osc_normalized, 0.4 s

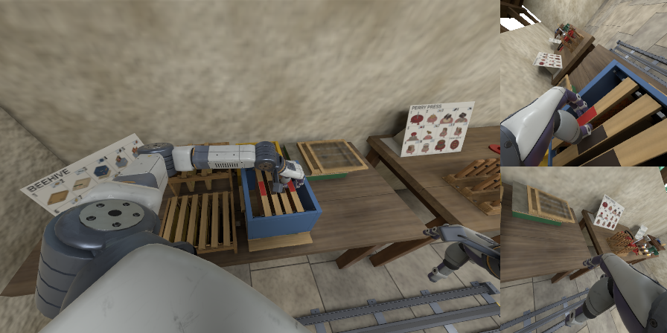R 481 -240 304, 0 0 -100, 100 0 0, 96, tips 15 -12 123, 24 106 124, 7 107 125, -10 40 66, -22 39 60. L 546 154 209, 17 5 -99, -68 73 -8, 19, tips 15 -31 124, 23 -64 125, 6 -64 125, -10 -43 56, -22 -42 51. Base. Head 36 46. Camera 116 46 743, 57 40 -72, 58 -81 0

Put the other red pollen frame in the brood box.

[0.000, 0.000, 0.000, 0.000, 0.000, 0.000, -1.00, 0.000, 0.000, 0.000, 0.000, 0.000, 0.000, 0.000, 0.000, 0.000, 0.000, 0.000, 0.000, 0.000, 0.000, 0.000, 0.000, 0.000, 0.000, 0.000, 0.000, 0.000, 0.49, -0.004, 0.119, 0.034, 0.004, -0.070, 0.018, 0.002, -0.064, 0.021, 0.000, 0.000, 0.000, 0.000, 0.000, 0.000, 0.000, 0.000, 0.000, 0.000, 0.000]
